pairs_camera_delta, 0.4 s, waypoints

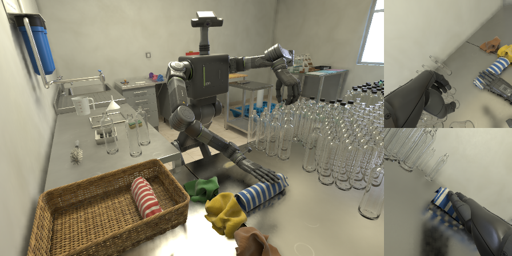R 319 265 934, 32 94 -14, 44 -28 -85, 30, tips 55 104 75, 26 144 96, 4 153 102, -18 145 98, -40 124 84. L 409 -120 910, 4 93 38, -38 -34 86, 31, tips 15 -24 124, 21 -70 125, 4 -70 125, -13 -70 122, -28 -72 110. Base. Camera 604, -4 -92 -38

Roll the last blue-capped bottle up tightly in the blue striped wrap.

R: position x=+13 y=+8 z=-19 rotation rx=+0.3 ry=-0.1 rz=+0.1 grip=-1 thumb thumb_x=+0 thumb_y=+0 thumb_z=+0 index index_x=+0 index_y=-1 index_z=+1 middle middle_x=+0 middle_y=+0 middle_z=+0 ring ring_x=+0 ring_y=+0 ring_z=+0 little little_x=+0 little_y=-3 little_z=+2 | L: position x=+0 y=+1 z=+0 grip=+1 thumb thumb_x=+0 thumb_y=+0 thumb_z=+0 ring ring_x=+0 ring_y=+0 ring_z=+0 little little_x=+0 little_y=+0 little_z=+0 | base forward=+0 left=+0 turn_left=+0.0
